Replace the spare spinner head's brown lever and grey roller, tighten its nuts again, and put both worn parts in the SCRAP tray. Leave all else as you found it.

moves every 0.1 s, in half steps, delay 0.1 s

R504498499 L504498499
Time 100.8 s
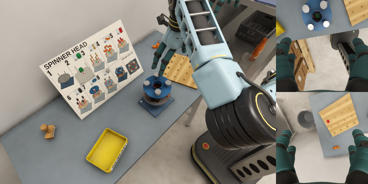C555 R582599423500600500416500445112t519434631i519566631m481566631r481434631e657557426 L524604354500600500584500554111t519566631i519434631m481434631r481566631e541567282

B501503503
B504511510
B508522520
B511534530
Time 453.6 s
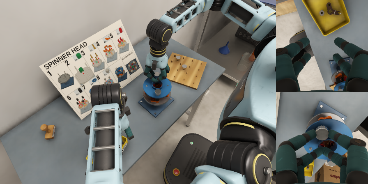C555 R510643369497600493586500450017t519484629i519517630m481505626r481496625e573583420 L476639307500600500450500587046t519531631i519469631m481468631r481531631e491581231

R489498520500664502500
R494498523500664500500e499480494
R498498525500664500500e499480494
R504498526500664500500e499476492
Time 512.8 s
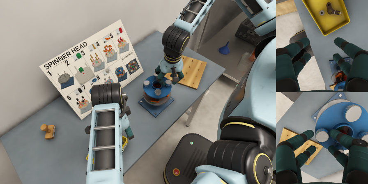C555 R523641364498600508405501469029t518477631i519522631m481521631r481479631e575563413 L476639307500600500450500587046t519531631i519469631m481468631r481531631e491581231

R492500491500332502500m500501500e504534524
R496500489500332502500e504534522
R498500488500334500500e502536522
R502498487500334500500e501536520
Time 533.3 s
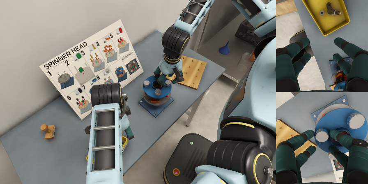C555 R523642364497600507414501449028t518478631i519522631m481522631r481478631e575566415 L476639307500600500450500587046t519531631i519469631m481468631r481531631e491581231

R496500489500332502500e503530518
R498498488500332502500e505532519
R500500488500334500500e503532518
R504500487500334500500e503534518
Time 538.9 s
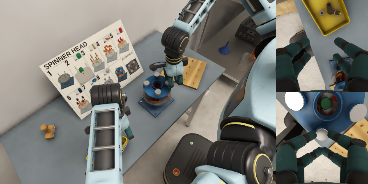C555 R528643362508600501483500599017t517484629i519517630m481504625r481496625e576556409 L476639307500600500450500587046t519531631i519469631m481468631r481531631e491581231

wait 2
Rt501532481i499454463m500467471r500533471
Rt500512495i500481491m500487492r500513492
Rt500499500i500501500m500501500r500499500
Rt500497500i500503500m500503500r500497500
R504494501t500496500i500504500m500504500r500496500
R505486503i500503500
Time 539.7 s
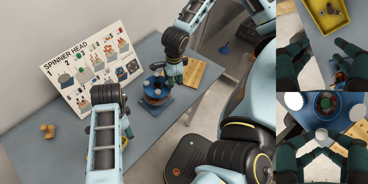C555 R529643363508600501483500599023t517480630i519519630m481507626r481493626e576556409 L476639307500600500450500587046t519531631i519469631m481468631r481531631e491581231

R506474513500502500500
R511464527500506502500m500506502r500494502
R522462557498514502500t501499501i500501501m500509504r500491504
R533470588499522504500i500502501m500511504r500489504
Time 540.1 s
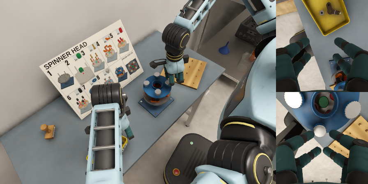C555 R529640364508600501484500599027t517478630i519521630m481510626r481490626e578555410 L476639307500600500450500587046t519531631i519469631m481468631r481531631e491581231

R542482616499530504500t501498501m500510504r500490504e599504558
R548496636501534504500r500493502e610512560
R551504643501534504500i500501500m500505501r500495501e614532563
R552508647501536506500i500501500m500503501r500497501e616564569
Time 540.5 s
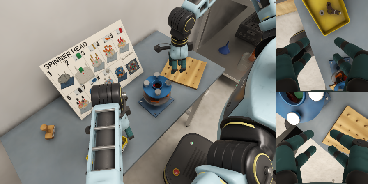C555 R534636379505600499498501600030t518477631i519523631m481521630r481479630e593555418 L476639307500600500450500587046t519531631i519469631m481468631r481531631e491581231

R552510647501536506500e617590569
R552512649503536506500e615596557
R552512645505536503500e600590539
R548510636505534503500e590578525
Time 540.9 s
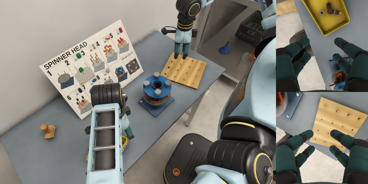C555 R543637405501600498519502598031t518476631i519524631m481524631r481476631e616570430 L476639307500600500450500587046t519531631i519469631m481468631r481531631e491581231

R539508611504528501500
R530506582504520501500
R519504550
hold
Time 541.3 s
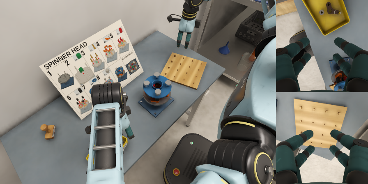C555 R548639420499600499532501595031t518476631i519524631m481524631r481476631e624577432 L477639307500600500450500587046t519531631i519469631m481468631r481531631e491581231

R503500508502502500500
R502500502
hold
hold
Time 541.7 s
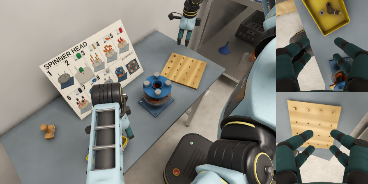C555 R549639424500600500534500594031t518476631i519524631m481524631r481476631e625578432 L476639307500600500450500587046t519531631i519469631m481468631r481531631e491581231

hold
hold
hold
hold
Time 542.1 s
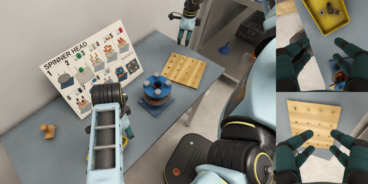C555 R549639424500600500534500594031t518476631i519524631m481524631r481476631e625578432 L476639307500600500450500587046t519531631i519469631m481468631r481531631e491581231

hold
hold
hold
hold
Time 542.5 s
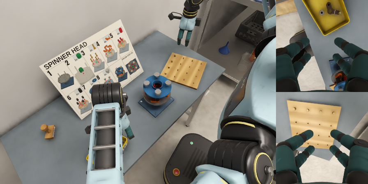C555 R549639424500600500534500594031t518476631i519524631m481524631r481476631e625578432 L476639307500600500450500587046t519531631i519469631m481468631r481531631e491581231

done
